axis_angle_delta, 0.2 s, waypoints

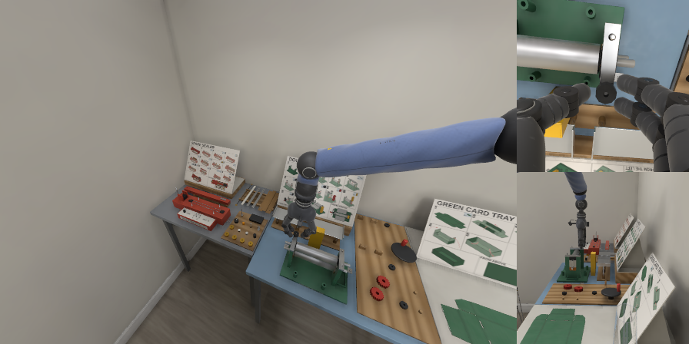R 649 79 175, -1 0 -100, -6 100 0, 29, tips 0 -26 176, 15 25 178, -15 25 178. Base. Camera 139 34 828, 75 35 -56, 42 -91 0

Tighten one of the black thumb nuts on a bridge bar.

position: 0.0 0.1 0.0; rotation: 0.01 -0.02 1.00 23.5; gripper: 2.9; thumb: 0.0 0.2 0.0; index: 0.0 0.0 0.0; middle: 0.0 0.1 0.0
base: 0.0 0.0 0.0
